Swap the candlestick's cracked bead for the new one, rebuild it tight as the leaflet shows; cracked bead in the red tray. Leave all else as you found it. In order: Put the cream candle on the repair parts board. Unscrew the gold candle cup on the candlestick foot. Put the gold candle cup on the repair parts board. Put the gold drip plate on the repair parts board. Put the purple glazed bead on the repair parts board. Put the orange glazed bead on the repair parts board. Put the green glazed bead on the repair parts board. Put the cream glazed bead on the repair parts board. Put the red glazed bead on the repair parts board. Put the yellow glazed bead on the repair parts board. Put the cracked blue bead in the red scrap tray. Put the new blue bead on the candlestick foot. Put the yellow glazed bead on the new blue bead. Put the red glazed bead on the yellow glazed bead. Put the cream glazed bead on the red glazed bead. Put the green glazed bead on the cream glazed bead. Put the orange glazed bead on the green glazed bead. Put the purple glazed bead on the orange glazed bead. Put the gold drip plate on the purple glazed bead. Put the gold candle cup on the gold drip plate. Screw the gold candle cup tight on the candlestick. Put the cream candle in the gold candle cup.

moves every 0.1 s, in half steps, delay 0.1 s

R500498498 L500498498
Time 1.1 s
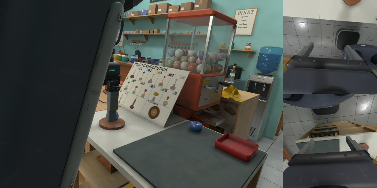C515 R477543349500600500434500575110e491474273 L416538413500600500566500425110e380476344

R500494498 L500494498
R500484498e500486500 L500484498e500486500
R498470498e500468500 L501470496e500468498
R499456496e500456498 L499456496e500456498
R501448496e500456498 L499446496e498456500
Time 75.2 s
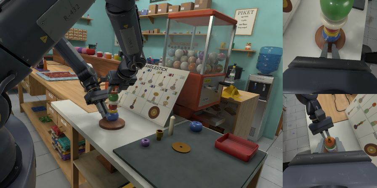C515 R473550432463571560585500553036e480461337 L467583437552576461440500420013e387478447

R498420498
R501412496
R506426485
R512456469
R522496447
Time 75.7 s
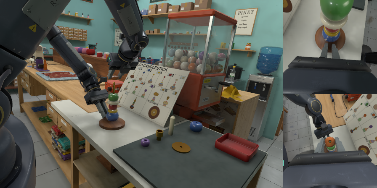C515 R474533431463571560585500553036e474454330 L467583437553576461440500420013e387478447

R531528426
R536550414
R537558412
R537566410
R537568412
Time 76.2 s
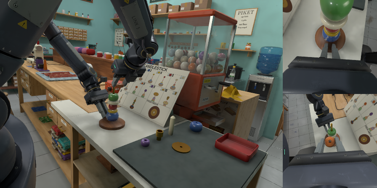C515 R482540413463570560585500553036e478453319 L467583437552576461440500420013e387478447

R536570416
R534572416
R532574420
R531578422
R530582430
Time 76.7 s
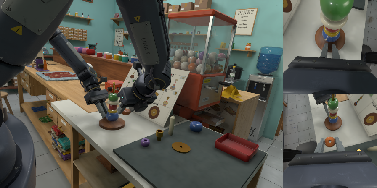C515 R491559391463570560585500553036e488458311 L467583437552576462440500420013e387478447

R525588437
R516586456
R510576475
R503554490
R500532498
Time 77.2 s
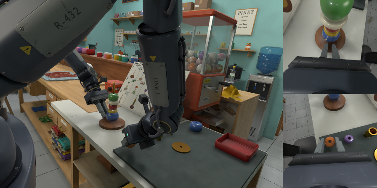C515 R497581377462570560585500553036e501471309 L467583437552576462440500420013e387478447

R498514500
hold
hold
hold
R500500500500500500514
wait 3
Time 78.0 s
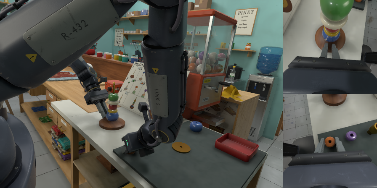C515 R497585377463571560585500553036e503474310 L467583437552576462440500420013e387478447

hold
R500500500
R498488500
R497468504
R491446519500500500503
